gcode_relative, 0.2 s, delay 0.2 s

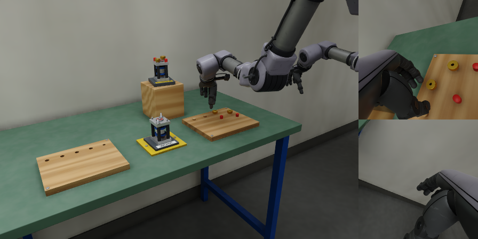R 612 -204 945, 5 -22 -97, 99 -12 7, 96, tips 15 -12 123, 26 105 124, 5 106 125, -16 106 122, -40 102 103. L 578 259 929, -1 0 -100, -89 45 1, 35, tips 15 -22 124, 23 -73 125, 5 -71 125, -11 -40 66, -27 -37 59. Base. Camera -519 720 1365, 88 -25 -40, -28 -96 -3

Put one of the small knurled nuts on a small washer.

T2 G91 G1 X0.7 Y-1.7 Z-1.5 A0.0 B0.0 C0.0 S35.5
